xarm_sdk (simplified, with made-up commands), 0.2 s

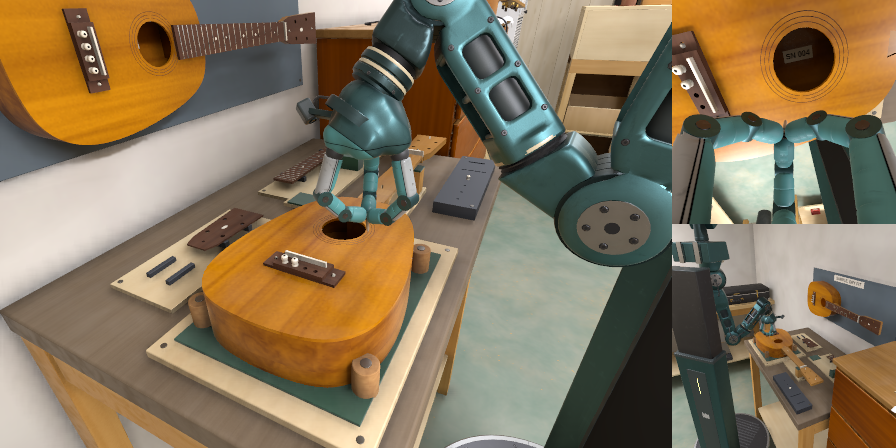R 302 -187 116, -1 0 -100, -100 -6 1, 3, tips 0 -10 136, 9 5 137, -8 5 137. Base. Camera 457 192 343, -25 -83 -50, -95 30 -2
arm.set_servo_cartesian([302.5, -187.4, 116.1, 179.4, -0.2, -86.4])
arm.set_gripper_position(19)
arm.move_thumb(0.0, -10.2, 136.0)
arm.move_index(9.1, 5.2, 136.7)
arm.move_middle(-8.1, 4.7, 137.1)
base.move(0.0, 0.0, 0.0)

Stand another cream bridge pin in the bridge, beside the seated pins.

arm.set_servo_cartesian([349.5, -168.7, 115.5, 180.0, 0.1, -78.9])
arm.set_gripper_position(1)
arm.move_thumb(0.0, -8.6, 134.7)
arm.move_index(4.9, 2.7, 133.5)
arm.move_middle(-3.3, 1.9, 133.7)
base.move(-0.1, 0.0, 0.0)
